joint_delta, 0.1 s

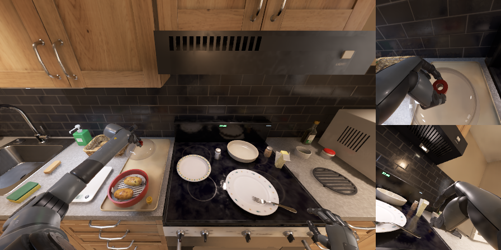R joints -24 15 -4 113 -32 5 53, 528 -282 118, 80 17 -57, 58 -5 81, 23, tips 17 27 123, 25 66 125, 6 67 125, -14 67 121. L joints 6 59 5 86 47 -58 59, 592 594 134, 31 -31 -90, -63 -78 5, 15, tips 15 -24 123, 25 -66 125, 6 -45 63, -14 -43 56. Torso joints 776. Base. Camera 131 39 641, 79 36 -50, 41 -91 0

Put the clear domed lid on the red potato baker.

R500499500500499499499501t500500500i500501500m500500500r500500500 L377523593584659505318485t506475493i498524491m500500500r500500500 B500500500
